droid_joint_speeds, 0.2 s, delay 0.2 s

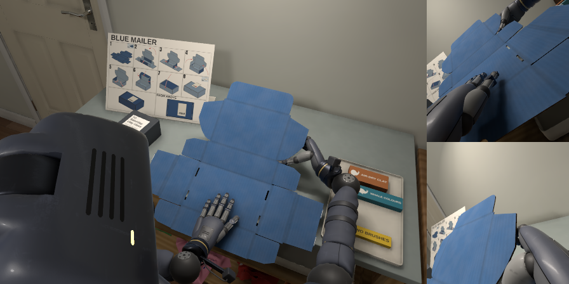R joints 46 16 -18 46 110 -54 -22, 716 -115 901, 0 96 -29, 95 9 29, 96, tips 11 -6 124, 21 106 124, 4 106 125, -13 107 122, -28 104 102. L joints 19 16 -74 111 -40 -83 76, 435 -15 748, 46 0 -89, -89 -1 -46, 35, tips 56 -104 75, 26 -147 92, 3 -159 94, -19 -149 92, -40 -123 85. Torso joints 641. Base. Camera -27 -184 1601, 67 28 -69, 40 -92 1

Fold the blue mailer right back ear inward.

[-0.10, 0.11, -0.17, 0.51, -0.16, -0.17, 0.05, 0.00, 0.009, 0.003, 0.000, 0.000, 0.000, 0.000, 0.000, 0.000, 0.000, 0.000, 0.000, 0.000, 0.000, 0.000, 0.000, 0.00, -0.01, 0.00, -0.01, 0.00, 0.00, 0.00, 0.82, 0.000, 0.000, 0.000, -0.002, 0.016, 0.017, 0.002, 0.010, 0.003, 0.004, 0.003, 0.005, 0.000, 0.000, 0.000, 0.000, 0.000, 0.000, 0.00]
